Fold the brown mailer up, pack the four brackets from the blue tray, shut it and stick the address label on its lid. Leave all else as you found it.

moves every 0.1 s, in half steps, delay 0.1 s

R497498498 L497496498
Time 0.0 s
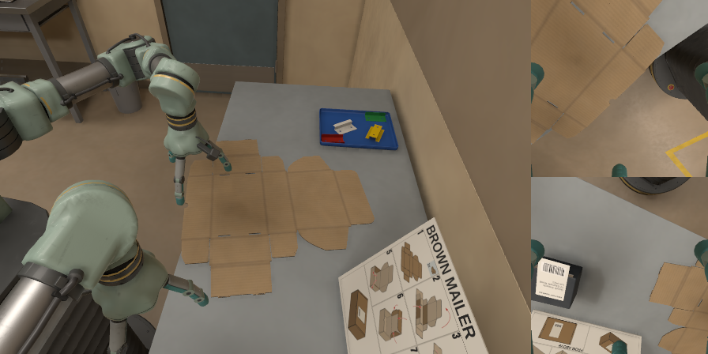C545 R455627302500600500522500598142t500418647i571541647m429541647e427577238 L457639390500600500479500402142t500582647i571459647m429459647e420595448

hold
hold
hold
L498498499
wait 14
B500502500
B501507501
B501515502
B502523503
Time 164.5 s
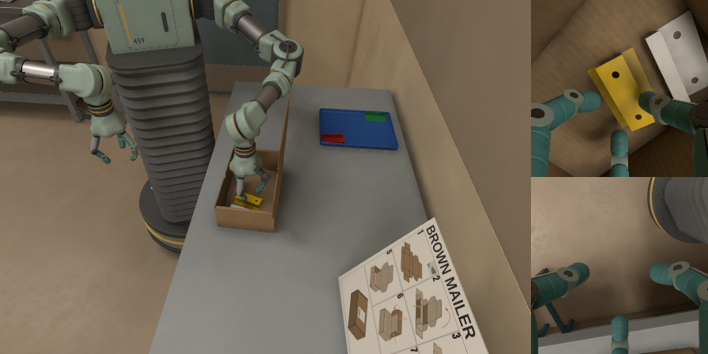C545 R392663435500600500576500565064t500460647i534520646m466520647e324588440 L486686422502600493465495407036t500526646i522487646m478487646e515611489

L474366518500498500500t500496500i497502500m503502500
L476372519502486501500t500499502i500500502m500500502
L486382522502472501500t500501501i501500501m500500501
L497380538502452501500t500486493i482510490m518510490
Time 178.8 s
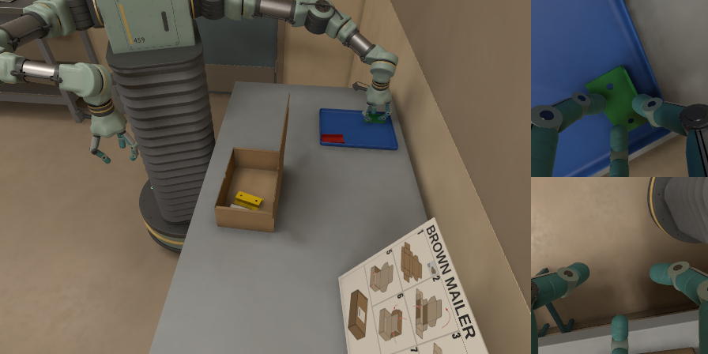C545 R392662435500600500576500565064t500460647i534520646m466520647e324588440 L606690522513598515503484599028t500523647i519488647m482489647e544607552

L497498480489502502500
L498498486488502503500t500498499
L497498498485500504500
L497498510484500505500
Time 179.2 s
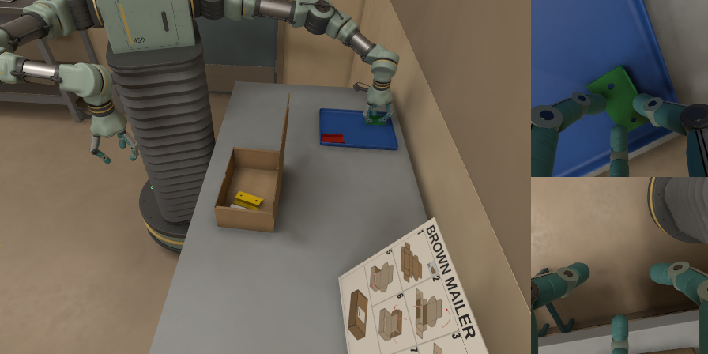C545 R392662435500600500576500565064t500460647i534520646m466520647e324588440 L606690519512599510505490599028t500523647i519488647m482489647e544607552

L498500513484500505500t500498500
L497502510488500503500
L496506505489500502500
L496512502t500502502
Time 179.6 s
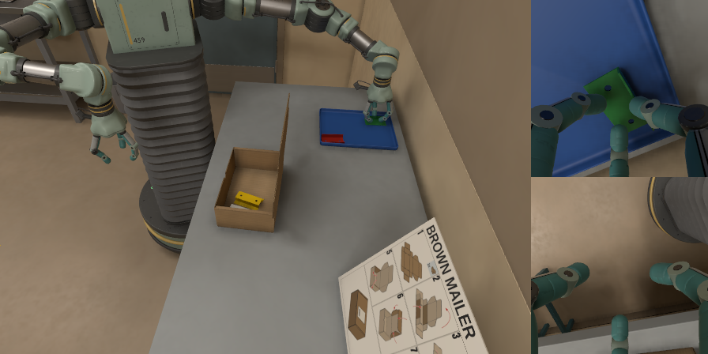C545 R392662435500600500576500565064t500460647i534520646m466520647e324588440 L606690521509600502504498600025t500518645i519488647m482489647e545607555

Lt500504502
hold
Lt500506503
Lt500507503
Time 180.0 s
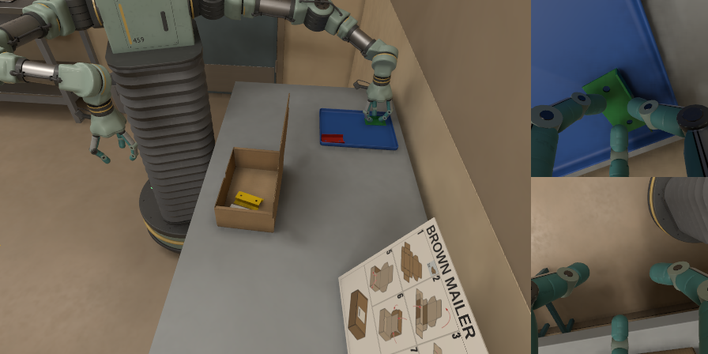C545 R392662435500600500576500565064t500460647i534520646m466520647e324588440 L606690521509600500504500600025t500518645i519488647m482489647e544607556

Lt500508504
L496512499t500508504
L496508499t500509504
L496500499498502499500t500510504
L496494499500502497500t500510505
L494490501502502497500t500510504
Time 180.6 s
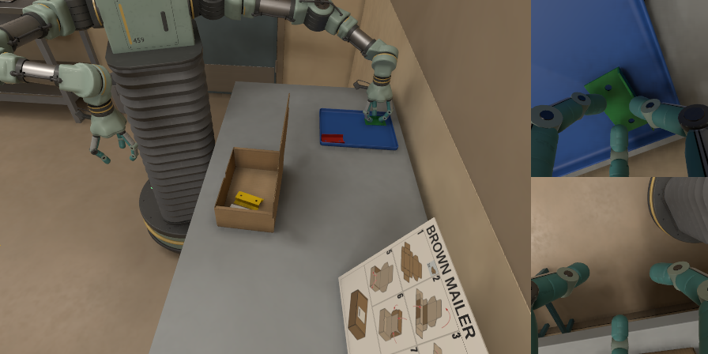C545 R392663435500600500576500565064t500460647i534520646m466520647e324588440 L606690520510599500505500600027t500521647i519488647m482489647e545606557

L496490505504502498500
L501494513508502499500
L504498515t500498499
L502504511506500499500t500494498
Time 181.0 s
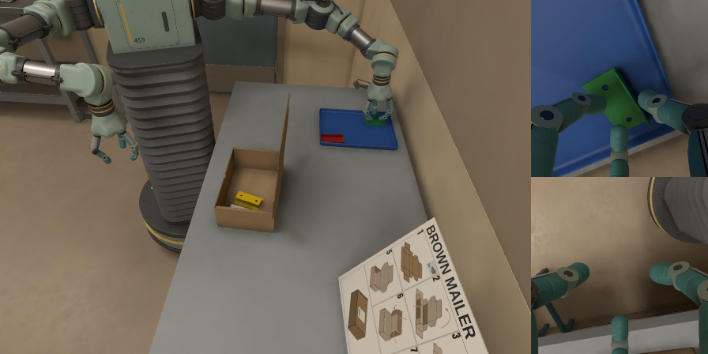C545 R393662435500600500576501565064t500460647i534520646m466520647e324588440 L606689522511599503506496600032t500528649i519489647m482489647e545606557

L501508506t500494498
L499510502
L497510500t500498499
L497510500
